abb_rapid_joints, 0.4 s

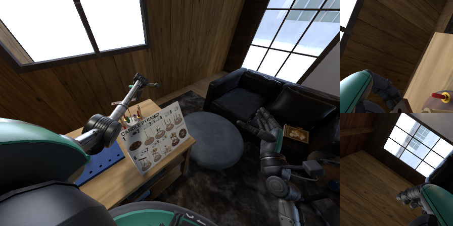R joints -18 8 -4 126 42 -8 56, 468 -139 435, 64 75 16, 75 -65 10, 96, tips 15 -12 123, 21 106 124, 4 106 125, -13 107 122, -28 104 102. L joints 44 24 -9 56 -13 -76 29, 592 496 260, -21 27 -94, -76 -65 -2, 21, tips 15 -29 124, 24 -65 125, 6 -65 125, -10 -43 56, -22 -42 51. Torso joints 405. Base. Head 22 43. Camera 81 31 736, 67 27 -69, 37 -93 0
T_ROB_R: MoveAbsJ [-18.1,7.5,-3.8,126.1,42.3,-7.5,55.9], vmax, fine, tool0;
T_ROB_R: g_MoveTo 96.0;
T_ROB_R: Set_thumb [15.0,-12.0,123.1];
T_ROB_R: Set_index [21.1,105.7,124.2];
T_ROB_R: Set_middle [4.0,106.3,125.3];
T_ROB_R: Set_ring [-12.5,106.7,121.6];
T_ROB_R: Set_little [-28.1,104.4,102.2];
T_ROB_L: MoveAbsJ [44.2,24.0,-8.7,55.8,-12.6,-76.2,29.1], vmax, fine, tool0;
T_ROB_L: g_MoveTo 20.5;
T_ROB_L: Set_thumb [15.0,-29.2,124.1];
T_ROB_L: Set_index [23.8,-64.6,125.2];
T_ROB_L: Set_middle [5.9,-64.9,125.3];
T_ROB_L: Set_ring [-10.1,-43.0,55.9];
T_ROB_L: Set_little [-22.1,-42.0,50.9];
Set_torso [405.4];
Set_base [0.0,0.0,0.0];
Set_head [22.0,42.9];

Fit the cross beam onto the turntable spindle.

T_ROB_L: MoveAbsJ [44.0,23.8,-8.8,55.1,-12.9,-75.4,29.8], vmax, fine, tool0;
T_ROB_L: g_MoveTo 6.0;
T_ROB_L: Set_thumb [16.9,-49.9,117.6];
T_ROB_L: Set_index [22.1,-52.9,121.4];
T_ROB_L: Set_middle [5.4,-54.9,121.3];
T_ROB_L: Set_ring [-10.2,-43.4,55.9];
T_ROB_L: Set_little [-21.8,-42.0,50.7];
